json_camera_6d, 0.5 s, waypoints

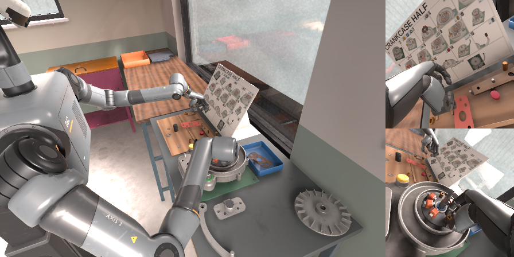R 133 130 854, 3 72 69, 41 -64 65, 8, tips 17 35 124, 25 62 125, 6 56 125, -13 40 66. L 33 -97 1173, 7 82 57, -86 34 -38, 8, tips 17 -29 107, 25 -63 109, 6 -44 75, -13 -40 67. Base. Camera 702, -8 -81 -58
{"right": {"position": [0.133, 0.130, 0.854], "rotation": [-0.911, -0.268, 0.313, 0.411, -0.639, 0.650], "gripper": 0.008, "thumb": [0.017, 0.035, 0.124], "index": [0.025, 0.062, 0.125], "middle": [0.006, 0.056, 0.125], "ring": [-0.013, 0.040, 0.066]}, "left": {"position": [0.033, -0.097, 1.173], "rotation": [0.508, 0.463, -0.726, -0.858, 0.341, -0.384], "gripper": 0.008, "thumb": [0.017, -0.029, 0.107], "index": [0.025, -0.063, 0.109], "middle": [0.006, -0.044, 0.075], "ring": [-0.013, -0.040, 0.067]}, "base": [0.000, 0.000, 0.000]}

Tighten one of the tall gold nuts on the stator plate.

{"right": {"position": [0.133, 0.130, 0.854], "rotation": [-0.911, -0.269, 0.313, 0.411, -0.639, 0.650], "gripper": 0.000, "thumb": [0.020, 0.060, 0.114], "index": [0.024, 0.050, 0.120], "middle": [0.006, 0.045, 0.120], "ring": [-0.013, 0.041, 0.062]}, "left": {"position": [0.033, -0.097, 1.173], "rotation": [0.508, 0.463, -0.726, -0.858, 0.341, -0.384], "gripper": 0.008, "thumb": [0.017, -0.029, 0.107], "index": [0.026, -0.063, 0.109], "middle": [0.006, -0.044, 0.075], "ring": [-0.013, -0.040, 0.067]}, "base": [0.000, 0.000, 0.000]}
